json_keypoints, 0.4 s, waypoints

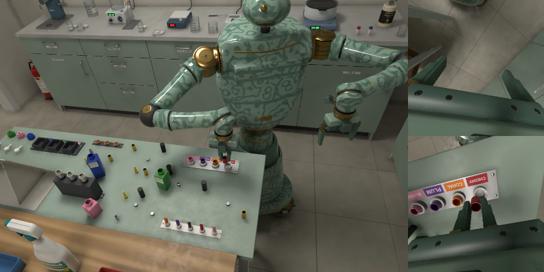R 347 -224 66, 0 -1 -100, 37 93 -1, 20. L 399 199 132, 0 0 -100, 0 100 0, 110. Base. Camera 1125 -323 952, -72 2 -69, 12 99 -9
{"right": {"points": [347.3, -223.4, 186.2, 339.8, -243.0, 66.3, 354.6, -205.8, 66.0]}, "left": {"points": [399.1, 198.5, 252.4, 399.1, 263.6, 132.5, 399.0, 133.6, 132.4]}, "base": [0.0, 0.0, 0.000]}

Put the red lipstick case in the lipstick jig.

{"right": {"points": [349.0, -213.2, 176.2, 342.8, -230.5, 56.3, 355.2, -197.7, 56.1]}, "left": {"points": [399.1, 198.4, 252.4, 399.0, 263.4, 132.4, 399.0, 133.4, 132.4]}}
